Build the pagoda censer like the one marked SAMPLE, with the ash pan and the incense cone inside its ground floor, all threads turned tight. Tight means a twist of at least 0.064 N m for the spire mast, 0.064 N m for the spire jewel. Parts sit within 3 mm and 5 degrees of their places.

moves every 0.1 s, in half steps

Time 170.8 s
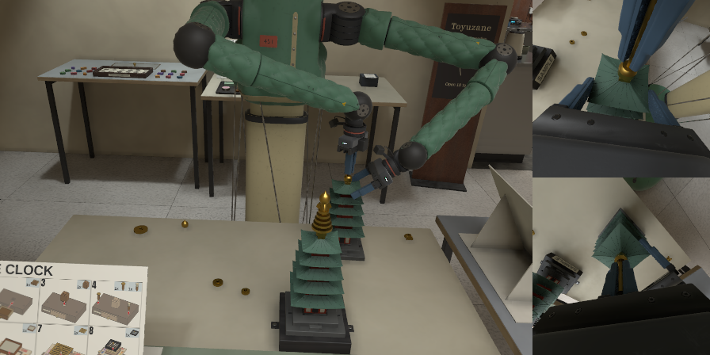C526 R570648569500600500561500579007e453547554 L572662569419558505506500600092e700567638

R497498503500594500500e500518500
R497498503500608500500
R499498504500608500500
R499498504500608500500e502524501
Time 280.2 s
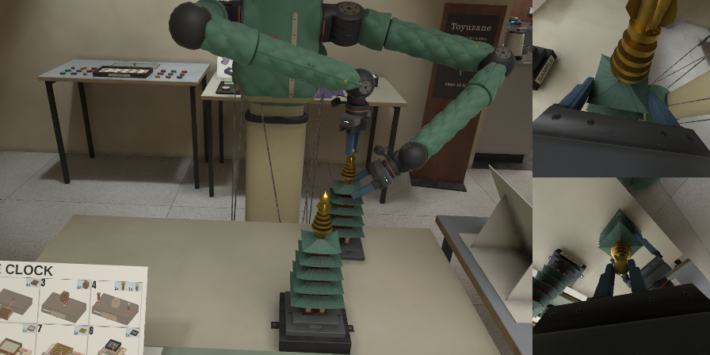C526 R570631569501600500562500579024e451535554 L572662569418558505506501600092e701570640

hold
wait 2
R497498501500548500500e511508499
R497498501500594500500
R497498501500606500500e506504500
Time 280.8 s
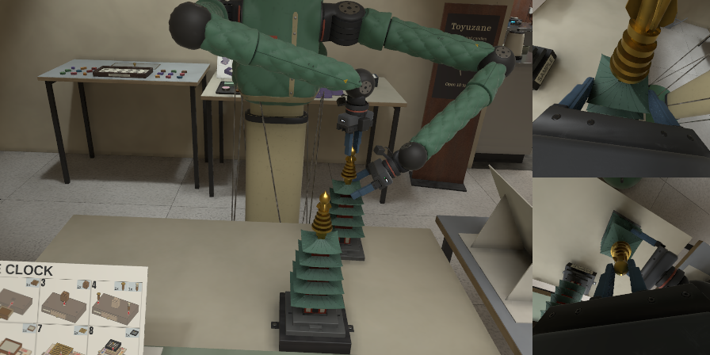C526 R570631569501600500586499552024e450535554 L572662569418558505506500600092e700570640

R497498503500606500500
R499498504500606500500e511506499
R499498502500606500500
R497498501500608500500e511508499
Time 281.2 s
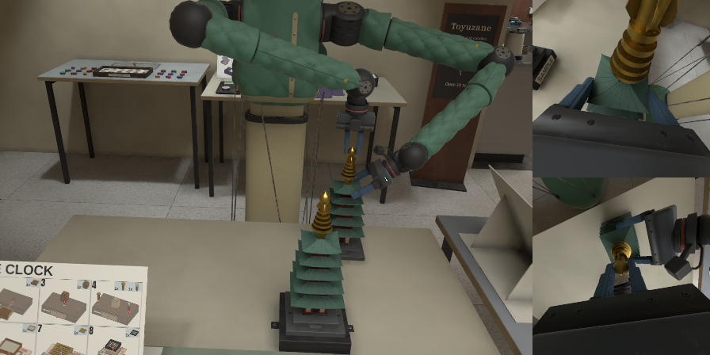C526 R570631569500600500596500473024e451535554 L572662569418558505506500600092e700570640

R497498503500610500500
R497498503500610500500e511508499
R497498501500610500500e511504499
R497498501500608500500
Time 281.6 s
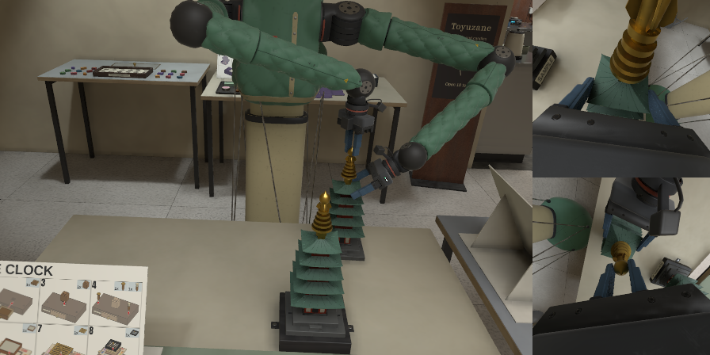C526 R570631569500600499545499410024e451534554 L572662569419558505506500600092e700570640

R497498503500610500500e504506499
R497498503500606500500
R497498503500606500500e506504500
R497498501500610500500
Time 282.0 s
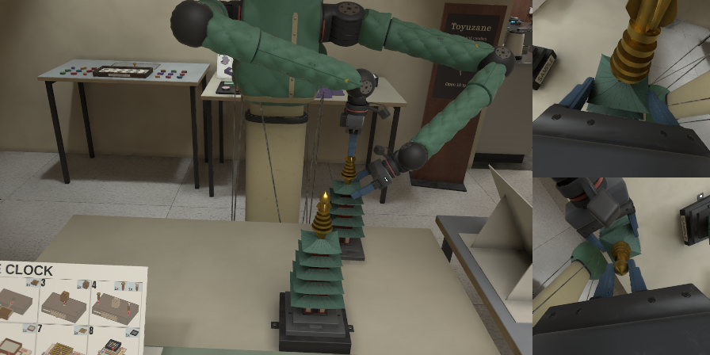C526 R570631569500600499463499407024e452533554 L572662569419558505506501600092e701570640

R499498502500608500500e509508499
R497498503500610500500
R497498503501608498500e504506499
R497498503501610498500
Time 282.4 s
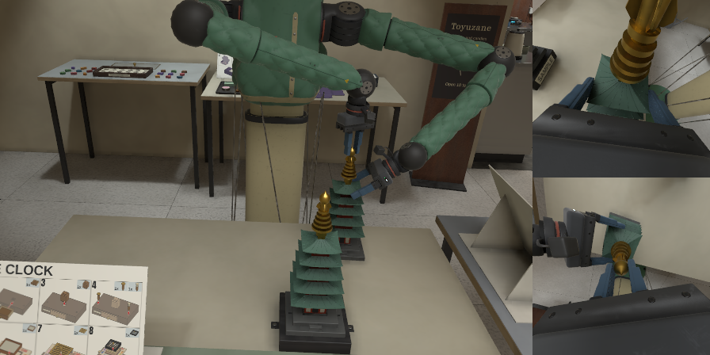C526 R570631569499600500406500465024e452533554 L572662569419558505506501600092e700570640

R499498504500608500500
R499498502500606500500e511506499
R499498502500598500510
R497498503498564499508
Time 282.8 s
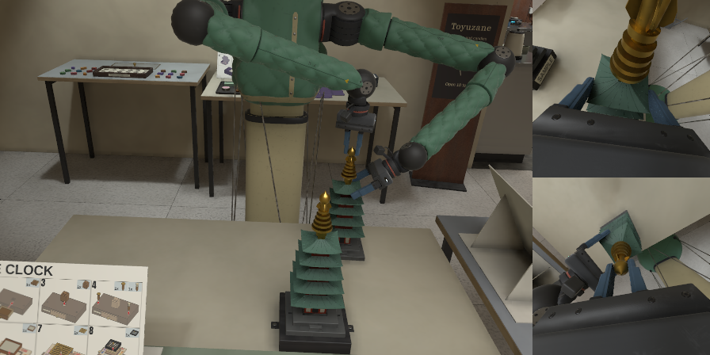C526 R570631569499600501410499543024e452533554 L572662569418558505506500600092e700570640

R497498503498522499500
hold
R499496502500492500500
R499496502500452500500e504504499
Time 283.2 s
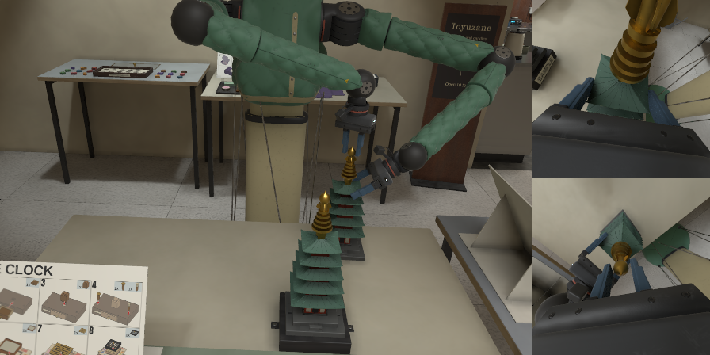C526 R570631569499600500413499550032e452533554 L572662569419558505506500600092e700570640

R497498503500412500500
R497498503500396500500e503510499
R499496502500390500500
R499496502500392500500e507514498
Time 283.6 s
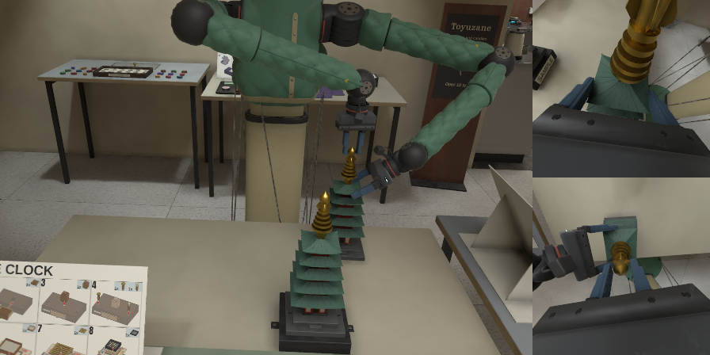C526 R570631569499600500402499479032e452533554 L572662569419558505506500600092e701570640

R497498503500390500500
R497498501500392500500e503510499
R497498503500390500500
R499496502500392500500e504506499
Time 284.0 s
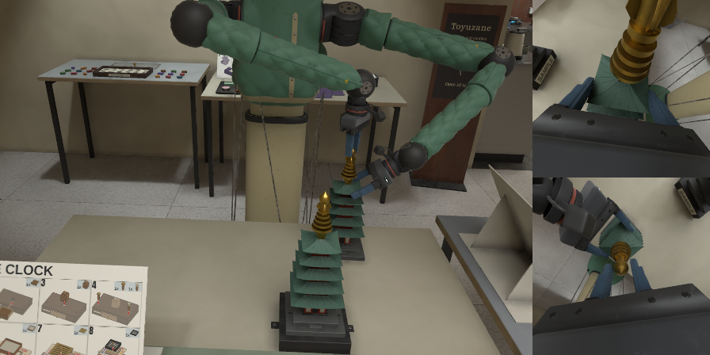C526 R570631569500600500450500413032e452534554 L572662569418558505506500600092e701570640

R497496501500390500500
R497496501500394500500e504506499
R497498503500394500500
R499498504500392500500
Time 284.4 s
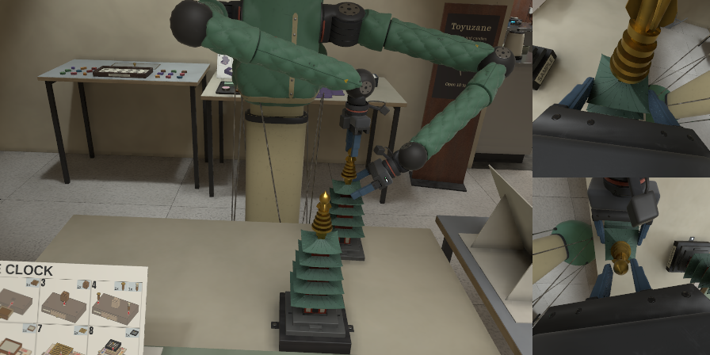C526 R570631569500600500532500405032e451534554 L572662569419558505506500600092e701570640

R499498504500394500500e509510499
R499496502498392499500
R499496502498392499500e503506499
R497498503500390500500
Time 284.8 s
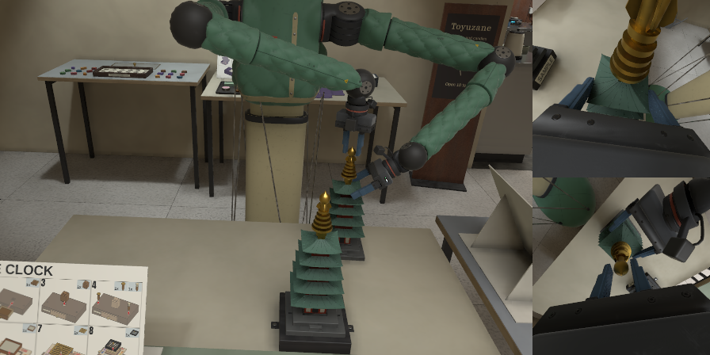C526 R570631569500600500591500458032e451535554 L572662569418558505506500600092e700570640

R497496501500390500500e503512499
R497498501500392500500e504506499
R497498503500392500500
R499496504500392500500e503508499
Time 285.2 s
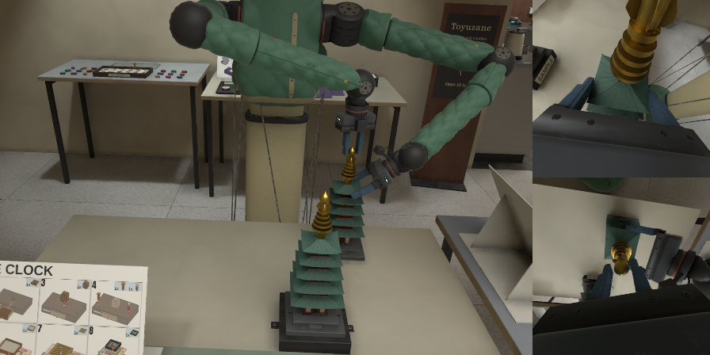C526 R570631569500600500591500540032e451535554 L572662569418558505506500600092e701570640

R499496502500400500500
R499498502500440500500
hold
hold
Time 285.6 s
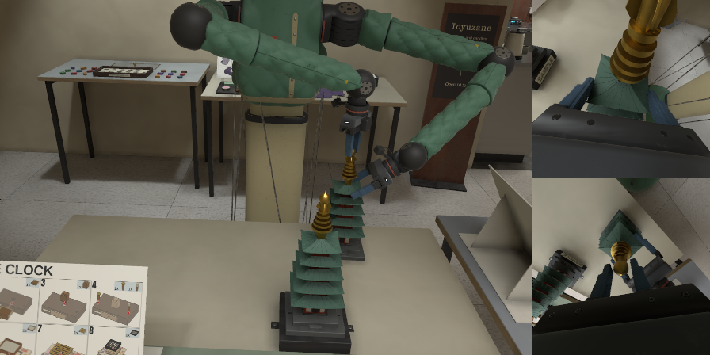C526 R570631569500600500563500578032e451536554 L572662569419558505506500600092e701570640

R497496503500500500487
hold
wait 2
R497498501500500500494
hold
